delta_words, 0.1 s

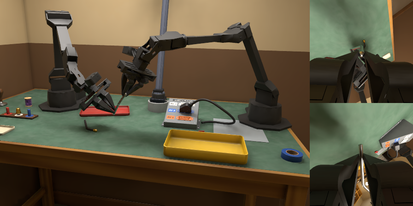R -152 306 974, 76 63 -15, 55 -50 67, 7. L -101 224 920, -51 85 12, -69 -33 -65, 11. Camera 384, 0 27 96, 100 -2 0

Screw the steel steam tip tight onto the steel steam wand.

R right 0 close 7 L away 1 cw 1 open 19
